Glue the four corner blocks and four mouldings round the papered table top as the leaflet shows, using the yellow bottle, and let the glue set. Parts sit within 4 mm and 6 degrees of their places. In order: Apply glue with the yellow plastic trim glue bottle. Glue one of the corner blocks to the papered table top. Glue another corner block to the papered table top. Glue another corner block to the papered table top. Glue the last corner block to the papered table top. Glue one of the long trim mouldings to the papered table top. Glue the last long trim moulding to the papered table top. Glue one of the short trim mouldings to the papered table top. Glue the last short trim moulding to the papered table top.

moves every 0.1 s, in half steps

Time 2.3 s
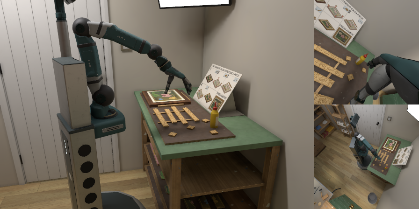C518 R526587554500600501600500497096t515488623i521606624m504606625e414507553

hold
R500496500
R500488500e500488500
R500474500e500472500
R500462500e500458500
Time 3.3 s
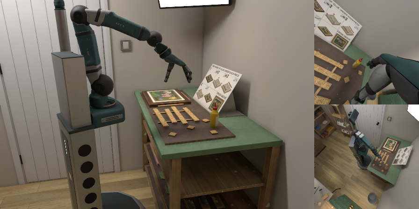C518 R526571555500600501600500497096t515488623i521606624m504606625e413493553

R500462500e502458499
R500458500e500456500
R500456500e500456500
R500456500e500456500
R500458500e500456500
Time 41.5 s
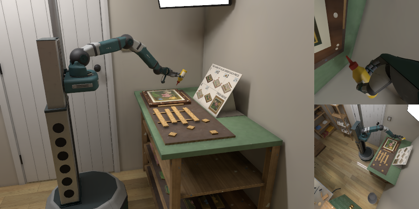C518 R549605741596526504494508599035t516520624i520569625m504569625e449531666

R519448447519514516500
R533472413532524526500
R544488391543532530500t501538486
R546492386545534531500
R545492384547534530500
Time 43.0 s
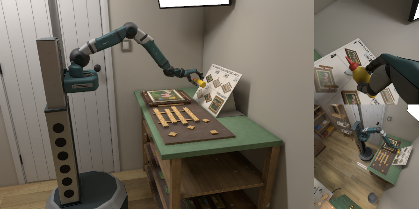C518 R572600658563577511574437522035t515520624i520569625m504570625e461512630

R503500376554534510500
R501500376553534508500
R499500377554534506500
R499502375554534504500
R499504375555534501500
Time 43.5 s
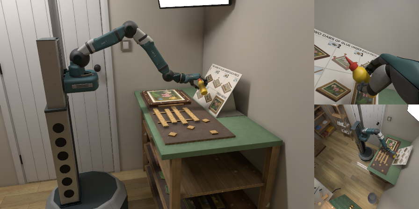C518 R572600629564571530577444469035t514520624i520569625m504570625e462510617

R501508370554534500500
R504512367553534498500
R509518363550534497500
R513524358550532495500
R517530357545532494500
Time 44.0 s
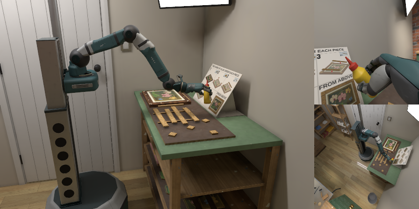C518 R575603599574555538562464431035t514520624i520569625m504570625e464516603

R520532358543530493500
R519532361542530491500
R519534361541528490500
R517538368539526489500t505538487
R515546384532524489500
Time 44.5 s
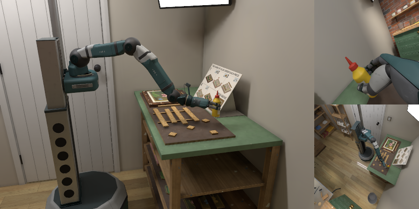C518 R581612562588533534538493408035t514520624i520569625m504570625e467532588

R508550423520514492500
R502548462509508496500
R499532487
hold
hold
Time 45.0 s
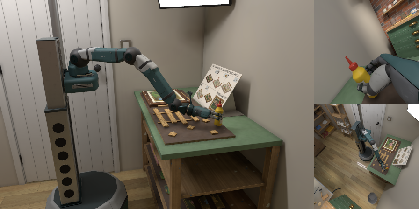C518 R582620555591528532533499406035t514520624i520569625m504570625e467544584

R499498498
hold
hold
R499508503503500503500
R499518503509502505500
R499524503509502505500
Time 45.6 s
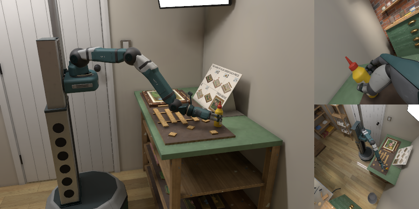C518 R582623555590529532533503406035t514520624i520569625m504570625e467545584

R500520500
R498512501501500502500
R498504501501500502500
hold
R500502500
Rt503530491i500482494m500489496
Rt501511498i500494499m500496499
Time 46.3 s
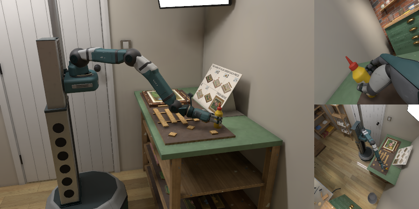C518 R582624555590530532533504406035t515519624i521569625m504570625e467546584

Rt500499500i500501500m500501500
Rt500497500i499503500m500503500
Rt500496500i499505500m500505500
Rt500486500i500517500m500516500
Rt500479499i501521500m500520500
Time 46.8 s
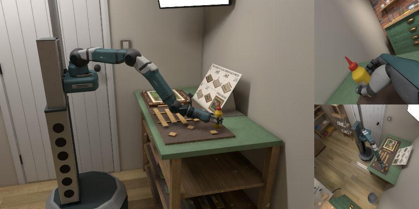C518 R582625555590530532533504406056t515510625i520580626m504580626e467546584

Rt500486500i501516500
Rt500495500m500508500
hold
R497498499
R482496494500502500500
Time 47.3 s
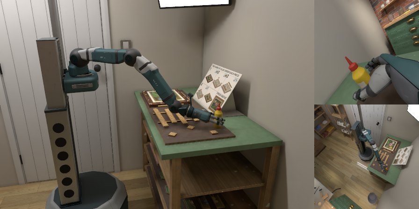C518 R581625555590530532533504406077t515501625i521592626m504592626e467546584

R465492488500504500500t501501500
R450488484500504500500
R443488482500506500500
R450490484
R465492488500504500500
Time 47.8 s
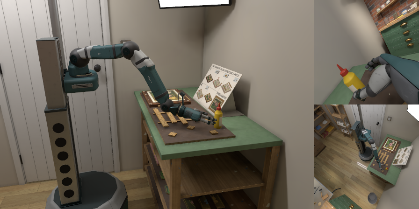C518 R569622550591530528528504404076t515502625i521592626m504592626e465537581

R482496494
hold
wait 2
Ri500501500m500499500
Rt500497500i499504500m500487497
Rt500492500i497509500m500464482
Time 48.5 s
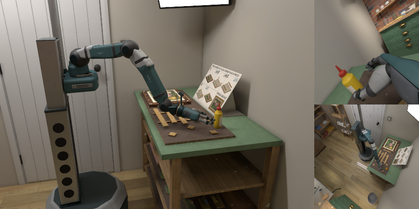C518 R568622550591530528528504404075t515501625i521593626m504590625e465535581

Rt500488499i495512499m501457463
Rt500489498i496509498m502466454
hold
Rt500497499i499502499
Rm501499495
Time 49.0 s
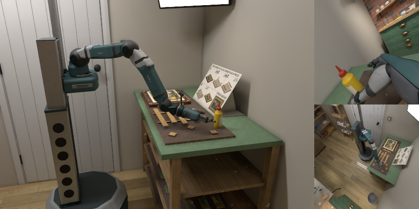C518 R568622550591530528528504404071t515488623i516603625m506544576e465535581

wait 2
Rm500500499
hold
Rt500502501i499498501
R496498510496498506500t500517502i499488501
R487494527492492516500
R480490547484486530500t500512501i500489500
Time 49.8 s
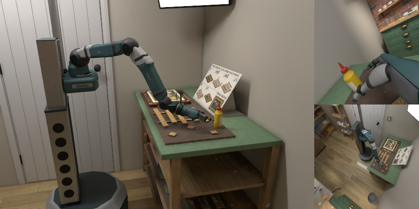C518 R566621553588538529531503405052t515500625i515591626m506544574e464532582

R472488563479478543500t500506500i500491499
R472492574477474548500i500491500
R477500576476470547500t500500498i500496500
R491516562483474533500t500506499i500495500
R508534540492484518500t500509500
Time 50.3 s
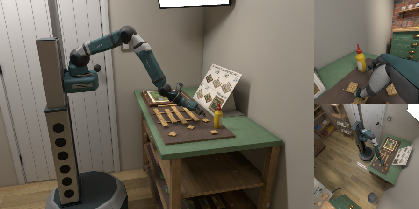C518 R560624569562570535550500413041t515507625i515582626m506544574e462517589

R515534522499494507500t500502500i501495500
R510518509t501515499i502482497m500500498
Rt500502500i500501500m499500500
R498500501t500503499i500504500
Rt500497500i499510501m500500501
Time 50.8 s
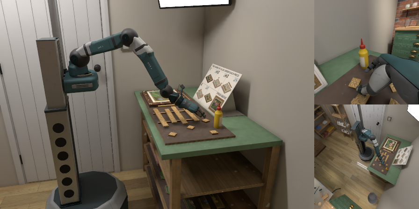C518 R561627571560571536551500414031t515515624i515578625m506544574e463520590

R503504503
R515512511500498500500
R529524518499496498500
R537534522499496498500
R532538521501496497500
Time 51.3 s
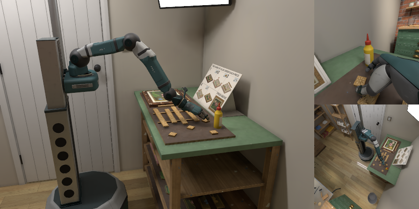C518 R567633575560571538554500416033t515514624i515580625m506544574e466526591

R521534515
R511526506
R503514503
R500504500
Rt499500500
R500504500
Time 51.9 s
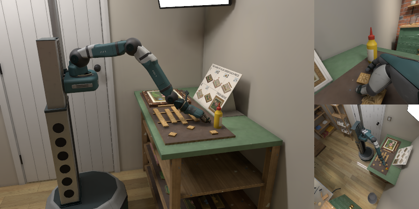C518 R569637576560570539554500416033t516514624i515580625m506544574e468533592

Rt499506500i500495500
R500502500t499505500
R500500500
Rt499505500i500495500
Ri500495500
Rt499504500i500495500
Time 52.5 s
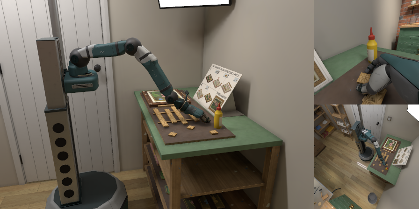C518 R569636577560570539554500416025t516519625i516574625m506544574e468533592

Rt499505500i500495500
Rt499505500i500495500
Rt499506500i500495500
Rt499506500i500495500
Rt499505499i500496499
Rt500511497i501490497m500500498
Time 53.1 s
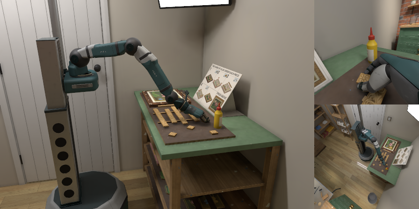C518 R569636577560570539554500416018t516523625i515569626m506544574e468532592

Rt500516495i502485495m500500497
Rt500512497i501489497
Rt499507499i500494499m500500497
Rm500500497
Rm500500497
Rm500500497
